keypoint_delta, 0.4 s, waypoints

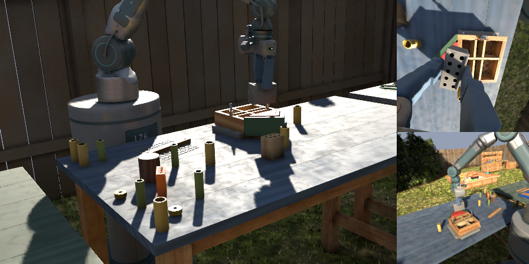R 192 256 1443, -6 100 6, -32 -8 94, 40. Base. Camera 1191, -1 28 96, 100 5 0

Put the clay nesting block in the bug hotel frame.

R519521556501500515485499486 B500500500
